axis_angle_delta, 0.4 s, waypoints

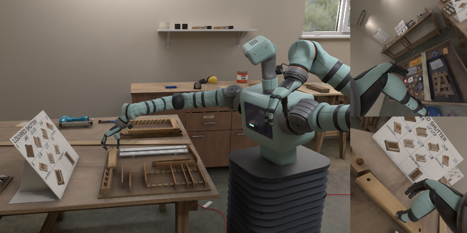R 696 -369 887, -1 0 -100, 98 -20 -1, 43, tips 13 11 105, 20 67 105, 5 67 105. L 343 375 1200, 0 0 -100, -94 -34 1, 81, tips 13 10 103, 18 -89 104, 3 -90 105. Base. Camera 923 1020 1441, -36 -89 -28, -93 38 0

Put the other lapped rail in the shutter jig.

right position: 0.1 0.0 -4.8; rotation: -0.47 -0.88 0.04 0.6; gripper: 4.4; thumb: 0.0 0.0 0.0; index: 0.0 -0.1 0.0
left position: -0.1 -0.1 0.1; rotation: 0.72 -0.68 -0.16 0.1
base: 0.0 0.0 0.0
